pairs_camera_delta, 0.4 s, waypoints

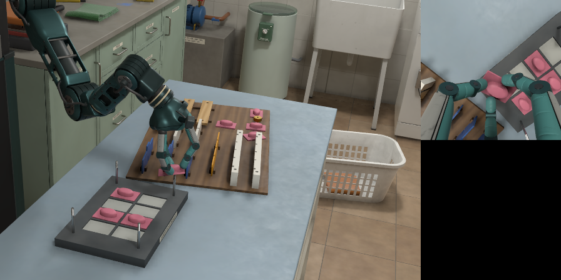R -81 59 1413, 11 95 28, -99 12 -2, 32, tips 0 -16 150, 25 15 152, -25 14 152. Base. Camera 800, 8 -90 -44

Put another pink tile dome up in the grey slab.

position x=-45 y=+63 z=+24 rotation rx=+8.9 ry=+14.1 rz=+15.4 grip=-15 thumb thumb_x=+0 thumb_y=+1 thumb_z=+0 index index_x=-7 index_y=-5 index_z=-3 middle middle_x=+7 middle_y=-4 middle_z=-3 | base forward=+0 left=+0 turn_left=+0.0
